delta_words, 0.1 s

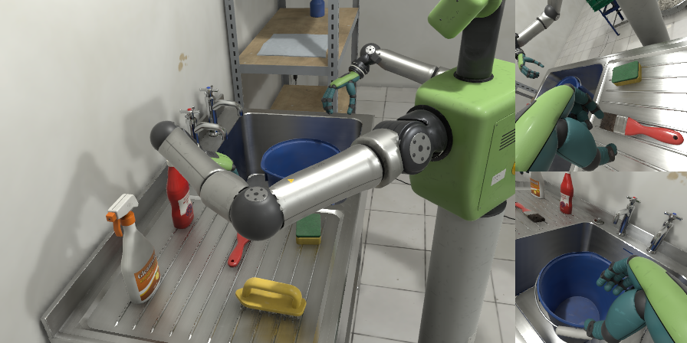R 226 747 1549, -10 90 -43, -98 -17 -13, 51, tips 15 14 124, 21 80 125, 4 80 125, -12 81 122, -27 82 109. L -137 696 1014, 0 100 7, -89 3 -45, 26, tips 15 -18 124, 15 -76 126, 6 -43 74, -10 -40 67, -22 -39 60. Camera 1763, -4 53 85, 100 7 0

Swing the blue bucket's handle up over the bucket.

R left 3 down 23 near 7 tipnear 2 ccw 8 tipleft 2 open 1t500500500i500501500m500500500r500500500l500501500 L left 15 down 18 near 25 cw 13 tipleft 1 close 1t500500500i500501499m500500500l501501499
